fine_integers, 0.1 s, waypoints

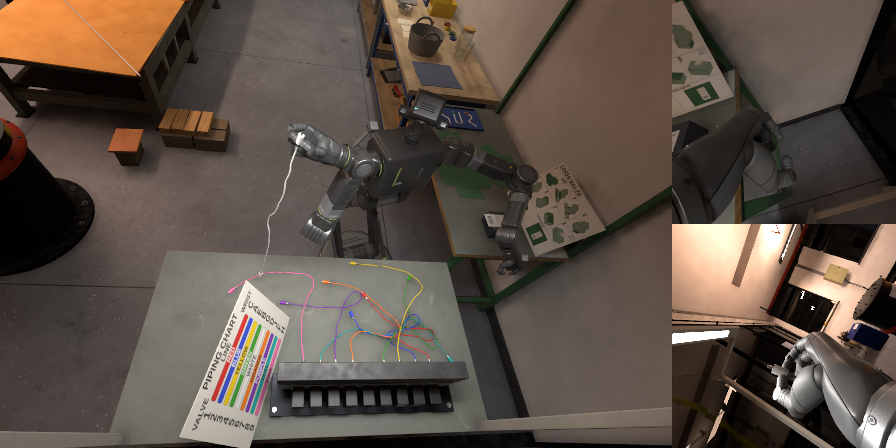R 247 -570 1599, 54 -72 43, -83 -52 18, 2, tips 18 34 106, 18 57 108, 6 45 63, -10 43 55, -23 42 50. L 545 305 964, 31 -20 -93, -25 -96 12, 14, tips 17 -27 106, 17 -68 108, 6 -44 74, -10 -41 66, -21 -39 60. Base. Camera 740 -747 2057, -48 33 -81, 37 92 15
24722,-56994,159895,12333,-4676,17707,188,1801,3397,10608,1846,5700,10776,648,4470,6285,-1046,4325,5537,-2258,4151,5032,54503,30519,96365,29179,-3429,5001,1405,1748,-2662,10599,1739,-6763,10784,598,-4372,7399,-995,-4057,6567,-2095,-3926,5951,0,0,0

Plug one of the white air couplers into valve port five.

27152,-53597,152010,12479,-4702,17648,0,1959,4488,10114,2046,4596,10175,646,4468,6294,-1063,4342,5525,-2218,4142,5030,54523,30522,96344,29180,-3428,5009,1449,1733,-2633,10575,1721,-6810,10782,576,-4395,7350,-998,-4049,6485,-2139,-3927,5890,-8,-29,-2
